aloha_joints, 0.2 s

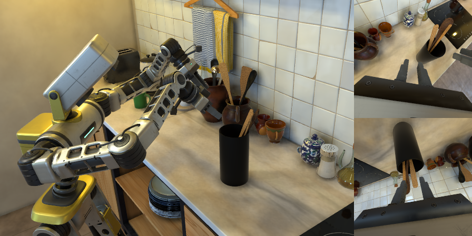R joints 101 -1 -71 73 -112 76 -138, 538 146 306, 56 42 -71, -56 83 4, 34. L joints 90 66 -46 109 82 -98 35, 471 318 330, 64 -9 -77, -8 -100 4, 24. Torso joints 431. Camera 706 -995 863, -24 87 -44, 97 23 -7
[1.568, 1.149, -0.810, 1.903, 1.425, -1.705, 0.603, 0.21, 1.767, -0.021, -1.240, 1.267, -1.959, 1.322, -2.415, 0.31, 0.431]

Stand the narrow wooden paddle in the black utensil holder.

[1.568, 1.148, -0.810, 1.902, 1.424, -1.706, 0.604, 0.21, 1.797, 0.010, -1.216, 1.321, -1.928, 1.369, -2.394, 0.31, 0.431]
